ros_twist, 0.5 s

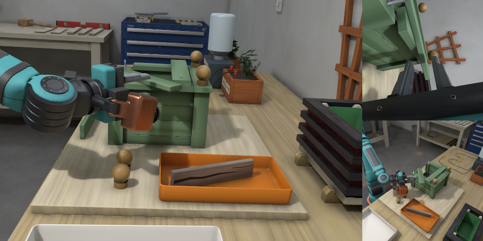R 557 35 184, 75 66 0, 0 0 100, 32. Camera 542 -795 396, 12 94 -33, 99 -10 6

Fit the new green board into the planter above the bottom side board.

twist: {linear: {x: 0.040, y: 0.035, z: 0.000}, angular: {x: 0.00, y: 0.00, z: 0.00}}
gripper: {position: 0.032}
